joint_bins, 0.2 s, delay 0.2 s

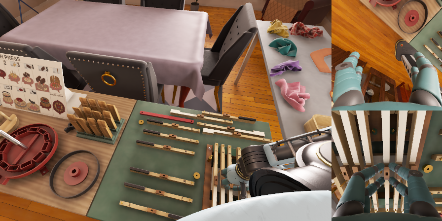R joints 57 94 -124 135 33 -48 12, 164 -328 66, -2 0 -100, 61 80 -1, 7, tips 18 -12 131, 19 12 131, -19 12 131, -19 -11 131. L joints 114 98 -99 124 -85 104 -64, 339 407 371, 0 0 -100, 0 -100 0, 112, tips 19 66 131, 19 -66 131, -19 -66 131, -19 66 131. Torso joints 837. Base. Camera 120 -31 730, 56 -25 -79, -41 -91 0

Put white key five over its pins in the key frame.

128 128 128 128 128 128 128 0 128 126 128 127 132 129 127 131 129 127 125 129 128 128 128 128 128 128 128 255 128 128 128 128 128 128 128 128 128 128 128 128 128 128 128 128
